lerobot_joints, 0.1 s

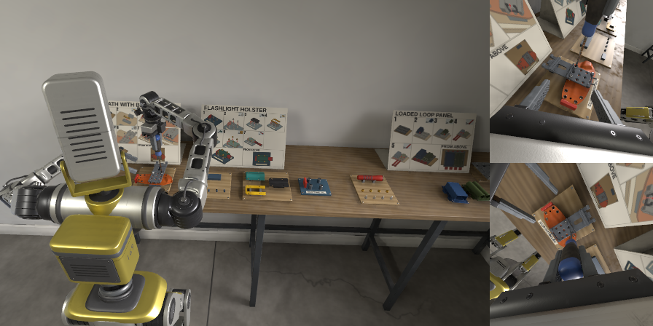R joints 105 8 -89 66 -78 99 -14, 499 -7 185, 0 0 -100, 96 -29 0, 29. L joints 45 49 -43 105 -84 60 -37, 477 104 87, 23 -79 -57, -96 -28 0, 80. Torso joints 382. Base. Camera -571 -389 916, 80 0 -60, 3 -100 4
{"right_j1.pos": 104.8, "right_j2.pos": 7.5, "right_j3.pos": -88.6, "right_j4.pos": 65.8, "right_j5.pos": -77.9, "right_j6.pos": 98.9, "right_j7.pos": -13.8, "right_grip.pos": 26, "left_j1.pos": 45.3, "left_j2.pos": 48.7, "left_j3.pos": -42.5, "left_j4.pos": 105.3, "left_j5.pos": -84.0, "left_j6.pos": 60.0, "left_j7.pos": -37.0, "left_grip.pos": 72, "t1.pos": 382.4, "forward.pos": 0.0, "left.pos": 0.0, "turn_left.pos": 0.0}

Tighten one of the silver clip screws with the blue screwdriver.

{"right_j1.pos": 105.4, "right_j2.pos": 7.6, "right_j3.pos": -90.2, "right_j4.pos": 66.4, "right_j5.pos": -76.8, "right_j6.pos": 97.8, "right_j7.pos": 15.4, "right_grip.pos": 18, "left_j1.pos": 45.3, "left_j2.pos": 48.7, "left_j3.pos": -42.6, "left_j4.pos": 105.2, "left_j5.pos": -84.0, "left_j6.pos": 60.0, "left_j7.pos": -37.0, "left_grip.pos": 72, "t1.pos": 382.3, "forward.pos": 0.0, "left.pos": 0.0, "turn_left.pos": 0.0}
